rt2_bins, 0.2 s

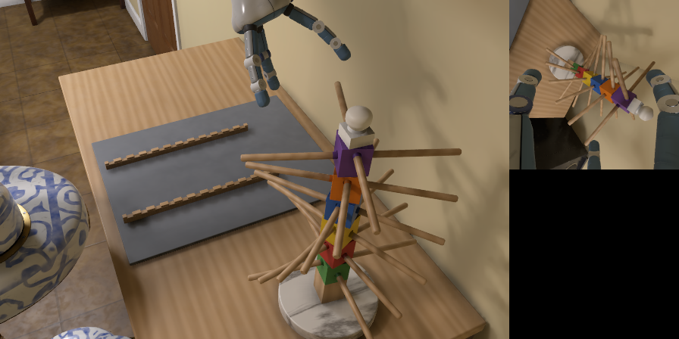R 580 -108 395, 26 -57 -78, 1 -80 60, 142, tips 0 -82 147, 71 41 147, -71 41 147. Base. Camera 284 -680 807, 28 67 -68, 92 -38 0

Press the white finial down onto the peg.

0 136 129 121 126 133 131 0 128 128 128 128 128 128 128 128 128 128 128 128
